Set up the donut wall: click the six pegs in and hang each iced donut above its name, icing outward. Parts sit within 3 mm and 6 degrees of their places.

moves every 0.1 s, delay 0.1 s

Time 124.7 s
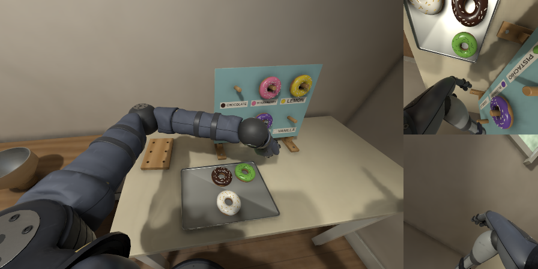C542 R639518281539501592592503461096t515488623i521606624m504606625r487607622l472604602e633574204 L559596348558519580481409536094t515508624i524399625m507399625r490460566l479460560e455567337 E524542

L482501478483509505500
L482502479483509505500
L482502480484509505500
L481503480484508505500
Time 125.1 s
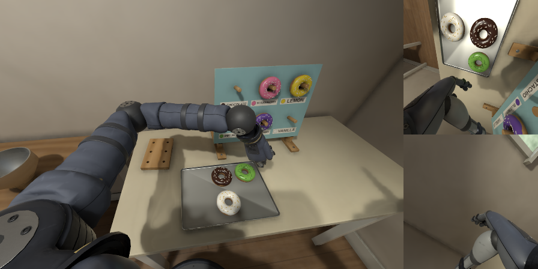C542 R639518281539501592592503461096t515488623i521606624m504606625r487607622l472604602e632574204 L551597338565541564493419559094t515508624i524399625m507399625r490460566l479460560e447565337 E524542

L481503480484508505500
L482504480484509505500
L482505481483509505500
L481505482483508505500
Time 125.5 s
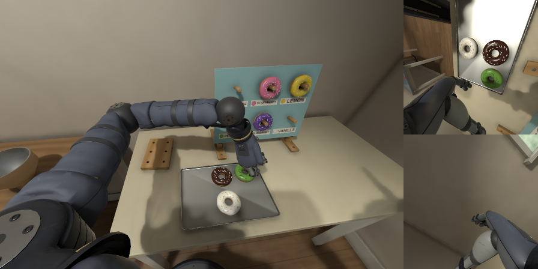C542 R639518281539501592592503461096t515488623i521606624m504606625r487607622l472604602e632574204 L543599328568559543508436576094t515508624i524399625m507399625r490460566l479460560e440566336 E524542

L481506482484508505500
L482507482484508505500e490505498
L482508482484508505500
L482508482484508504500
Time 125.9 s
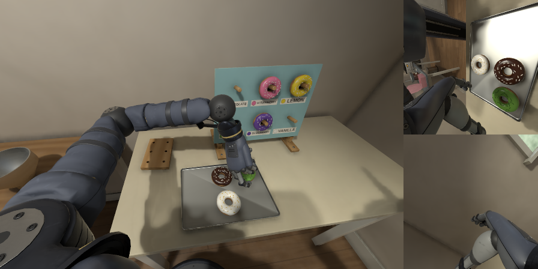C542 R639517281539501592592503461096t515488623i521606624m504606625r487607622l472604602e633573204 L535602319567572519522457588094t515508624i524399625m507399625r490460566l479460560e435569335 E524542

L482510483484509505500
L483512484484509505500
L483514483484508505500
L483518483484508505500
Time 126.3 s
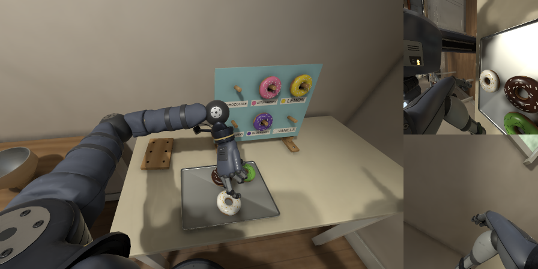C542 R639517281539501592592503461096t515488623i521606624m504606625r487607622l472604602e633574204 L528606312563577495534478591094t515508624i524399625m507399625r490460566l479460560e432574334 E524542

L483523484486508504500
L488526488490505503500
L493525493495503502500e498510496
L497515497
